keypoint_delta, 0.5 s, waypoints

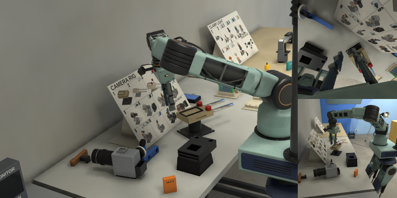R 17 684 1625, 10 98 17, -27 -14 95, 34. Base. Camera 870, -4 38 93, 100 10 0

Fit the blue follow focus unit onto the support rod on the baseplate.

R412505393536491536491496511 B500500500
